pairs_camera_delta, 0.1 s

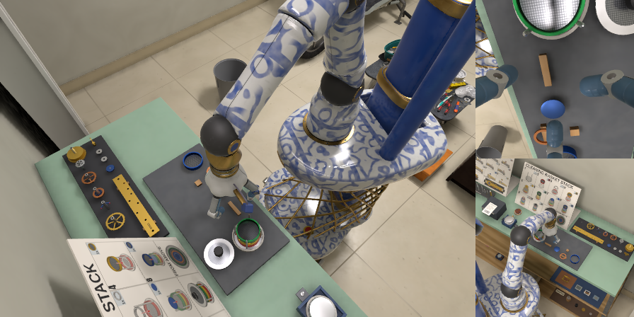R -23 101 733, 3 56 82, -100 2 2, 63, tips 0 -48 147, 30 17 136, -31 18 139. Camera 737, -3 -56 -83

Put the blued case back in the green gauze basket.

position x=-7 y=-7 z=+12 rotation rx=-0.1 ry=-2.6 rz=-3.7 grip=-10 thumb thumb_x=+0 thumb_y=+12 thumb_z=-9 index index_x=-2 index_y=-1 index_z=-4 middle middle_x=+3 middle_y=-2 middle_z=-5
